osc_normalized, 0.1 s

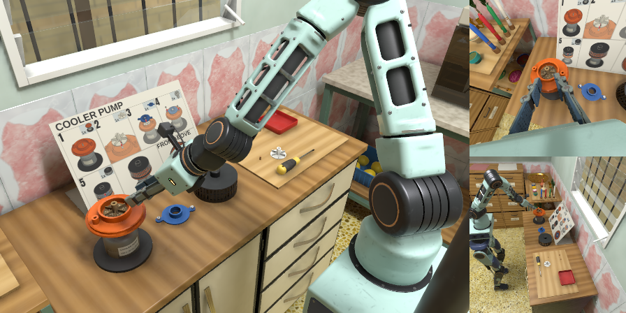R 508 231 1070, 66 32 -68, 44 -90 1, 34. Base. Camera -81 547 1637, 56 -59 -59, -71 -70 3

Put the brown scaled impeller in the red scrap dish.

[0.023, 0.010, -0.015, 0.000, 0.000, 0.000, 0.51, 0.000, 0.000, 0.000]
